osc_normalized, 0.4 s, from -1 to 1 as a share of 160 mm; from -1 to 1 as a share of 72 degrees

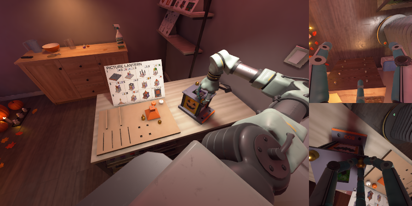R 262 -587 182, 0 0 -100, 33 94 0, 19, tips 0 -16 146, 16 8 146, -15 10 146. L 307 502 277, 0 0 -100, 0 -100 0, 142, tips 0 82 147, 71 -41 147, -71 -41 147. Base. Head -40 46. Camera 83 -52 648, 53 -45 -72, -65 -76 0

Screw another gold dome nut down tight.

[0.003, -0.003, -0.009, 0.000, 0.001, 0.257, 0.64, -0.006, -0.077, 0.026, 0.096, 0.030, 0.033, -0.072, 0.066, 0.032, 0.000, 0.000, 0.000, 0.000, 0.000, 0.000, -1.00, 0.000, 0.000, 0.000, 0.000, 0.000, 0.000, 0.000, 0.000, 0.000, 0.000, 0.000, 0.000, 0.000, 0.000]
